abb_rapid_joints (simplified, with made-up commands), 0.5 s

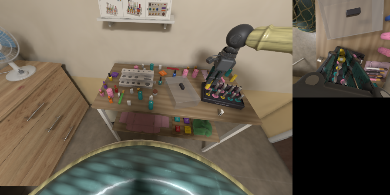R joints 133 54 51 115 -69 -78 -32, 654 -278 176, 0 1 -100, 99 -11 0, 20. Torso joints 518. Camera 126 12 582, 63 11 -77, 18 -98 0
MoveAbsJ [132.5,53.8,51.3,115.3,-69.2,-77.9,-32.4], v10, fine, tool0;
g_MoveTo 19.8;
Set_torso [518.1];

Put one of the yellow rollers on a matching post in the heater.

MoveAbsJ [132.9,56.5,49.4,112.9,-70.8,-79.0,-37.0], v100, fine, tool0;
g_MoveTo 11.8;
